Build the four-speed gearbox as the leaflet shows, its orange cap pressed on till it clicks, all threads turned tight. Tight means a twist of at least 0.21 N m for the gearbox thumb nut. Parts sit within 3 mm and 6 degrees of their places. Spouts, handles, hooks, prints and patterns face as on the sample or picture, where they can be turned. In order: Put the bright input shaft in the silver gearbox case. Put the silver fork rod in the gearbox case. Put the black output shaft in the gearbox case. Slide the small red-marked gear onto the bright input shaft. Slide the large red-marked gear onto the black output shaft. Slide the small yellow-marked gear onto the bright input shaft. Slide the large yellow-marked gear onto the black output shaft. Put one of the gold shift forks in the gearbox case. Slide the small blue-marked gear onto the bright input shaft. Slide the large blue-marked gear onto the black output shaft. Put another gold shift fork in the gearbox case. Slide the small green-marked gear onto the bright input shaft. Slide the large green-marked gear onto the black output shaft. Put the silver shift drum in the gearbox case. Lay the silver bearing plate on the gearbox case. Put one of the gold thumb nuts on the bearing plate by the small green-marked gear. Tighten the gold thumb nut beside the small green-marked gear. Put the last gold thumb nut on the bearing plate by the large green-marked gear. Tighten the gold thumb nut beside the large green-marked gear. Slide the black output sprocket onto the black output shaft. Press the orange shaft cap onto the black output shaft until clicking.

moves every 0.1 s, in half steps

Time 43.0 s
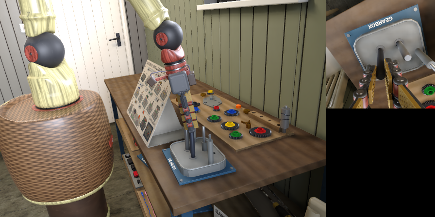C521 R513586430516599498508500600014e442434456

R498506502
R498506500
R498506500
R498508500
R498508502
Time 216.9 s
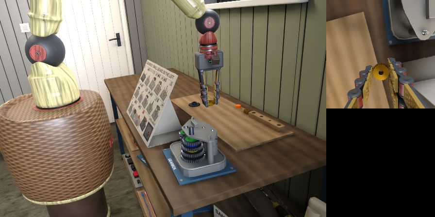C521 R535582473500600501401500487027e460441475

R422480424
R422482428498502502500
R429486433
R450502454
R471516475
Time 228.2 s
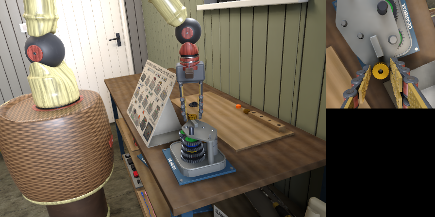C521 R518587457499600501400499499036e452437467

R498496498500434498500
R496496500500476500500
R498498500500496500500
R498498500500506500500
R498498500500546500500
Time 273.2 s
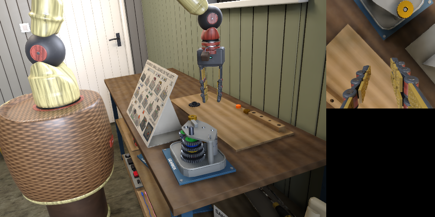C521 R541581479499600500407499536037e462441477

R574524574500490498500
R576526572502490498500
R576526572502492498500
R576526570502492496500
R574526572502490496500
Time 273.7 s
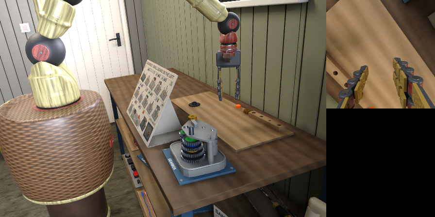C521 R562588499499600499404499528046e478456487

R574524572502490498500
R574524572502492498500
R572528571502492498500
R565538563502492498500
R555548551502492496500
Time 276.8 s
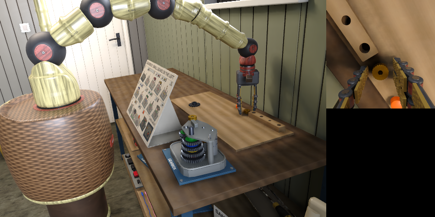C521 R587615522500600500402500518046e497493500

hold
hold
hold
hold
hold
hold
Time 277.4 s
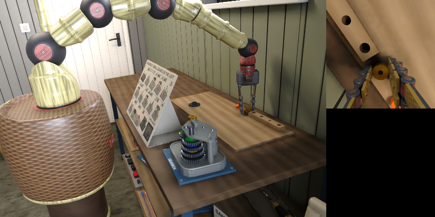C521 R587615522500600500402500518028e497493500

hold
hold
hold
hold
hold
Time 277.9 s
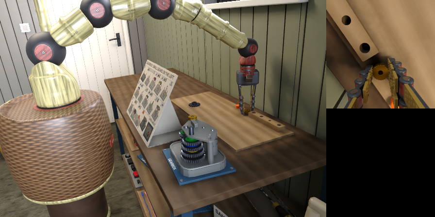C521 R587615522500600500402500518027e497493500

R496476496
R492456490
R481438471
R467436448
R456444426
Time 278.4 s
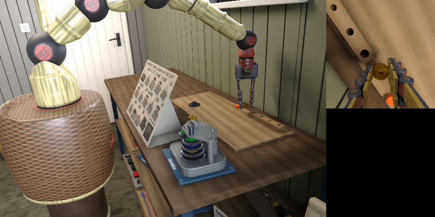C521 R584605516501600500402501518027e493481497

R448458412
R446468411
R448468410
R446470411
R446470411
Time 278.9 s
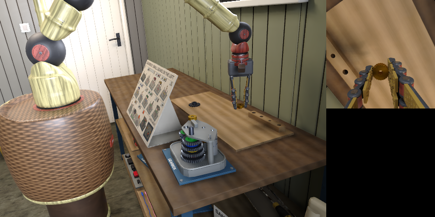C521 R570596493501600500402500518027e484464484

R446470411
R445468409
R447468408
R445468409
R446470411
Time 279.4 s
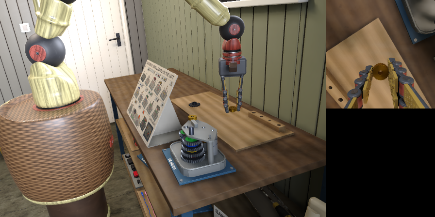C521 R555589469500600501402500518027e473451472

R448468410
R445470409
R445470409
R446470411498502502500
R448468410
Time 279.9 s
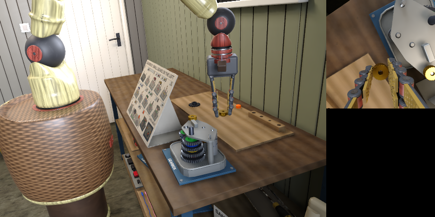C521 R541581444500600501402500518027e462443461

R448468410
R446472413
R450486418
R456504428
R474522453
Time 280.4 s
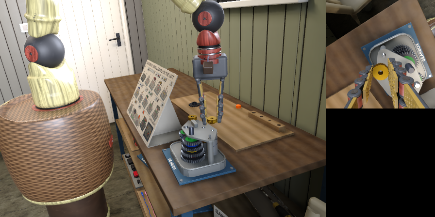C521 R528577422500600501402500519027e454439452

R487532481
R496522498498500502500
hold
hold
hold
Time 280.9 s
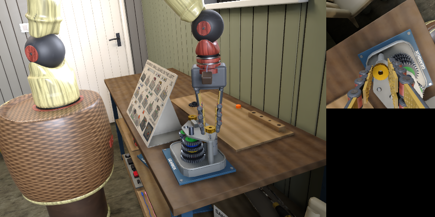C521 R526582419499600500402499519027e456441450

hold
hold
R500498504
R500498506
hold
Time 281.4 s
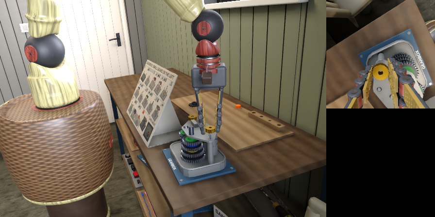C521 R526582420499600500402499519027e456441450

hold
hold
R498498502
R496502502
R494506504
R494508504
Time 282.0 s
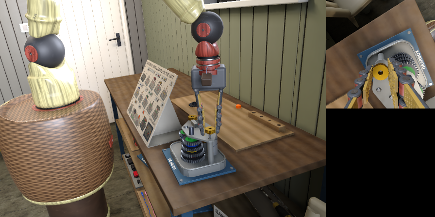C521 R526583420499600500402499519027e456441450

R496506502
R498506502
R498508502
R498508502
R498506502
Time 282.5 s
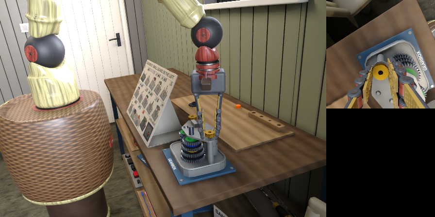C521 R526586420499600500402499519027e457443449

hold
hold
R498502502500546500500
R498502502500592500500
R496502502500610500500
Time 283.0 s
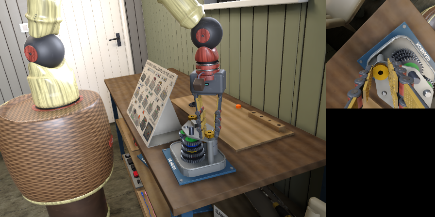C521 R526586420499600500413499549027e458443449

R498502502500612500500
R498502502500614500500
R498502502500614500500
R498502502500612500500
R498502502500612500500
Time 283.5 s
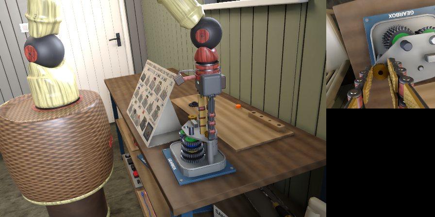C521 R526586420499600500498500600027e458443449

R498502502500612500500
R498502502500612500500
R498502502500614500500
R498502502500614500500
R498502502500612500500
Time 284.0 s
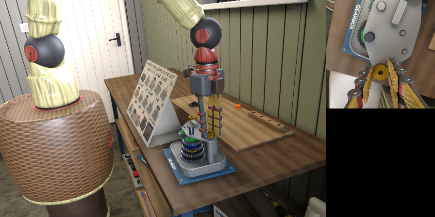C521 R526587421499600500585500552027e457443449

R498502502500612500500
R498502502500612500500
R498502502500612500500
R498502500500614500500
R498502500500614500500
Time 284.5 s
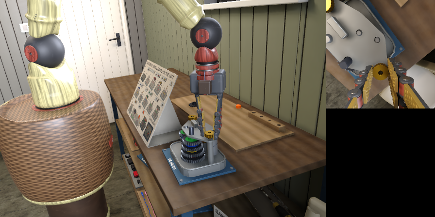C521 R526587421500600500588500453027e457443449

R498502500500612500500
R496502500500612500500
R496502502500614500500
R496502502500606500510
R496502502500566500509
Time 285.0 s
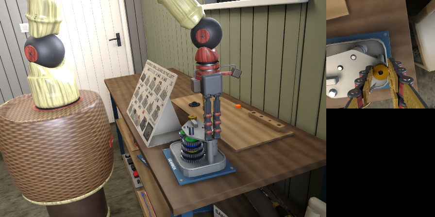C521 R526587420500600500506500400027e458443450

R496502502500526500500
hold
hold
hold
hold
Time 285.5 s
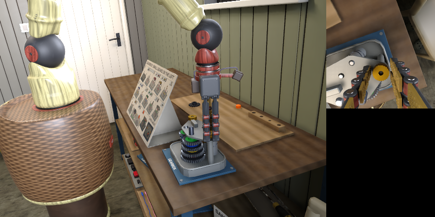C521 R526587420500600500494500400036e458443449

hold
hold
hold
R496496500500492500500
R496496500500454500500
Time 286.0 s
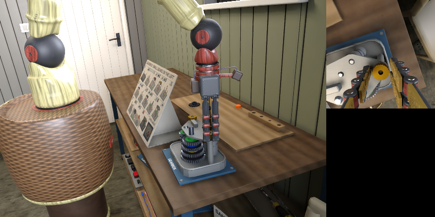C521 R526587420500600500501500400036e458443449

R498496502500416500500
R498496502500398500500
R498496502500394500500
R498496502500394500500
R498496502500394500500
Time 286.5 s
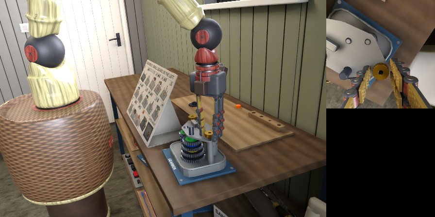C521 R526587420499600500582500443036e458443449

R498498502500392500500
R498498500500392500500
R498496500500394500500
R498496502500394500500
R496496502500394500500
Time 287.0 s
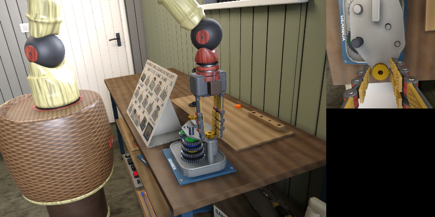C521 R526587420499600500592500538036e458443449

R496496502500394500500
R498496500500394500500
R498496502500394500500
R498496502500394500500
R498496502500392500500
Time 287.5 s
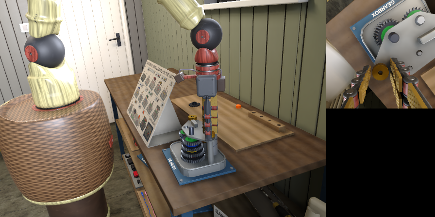C521 R526587420499600500518500598036e458443449

R498496500500392500500
R498498500500394500500
R498498502500394500500
R498496502500394500500
R498496502500394498500
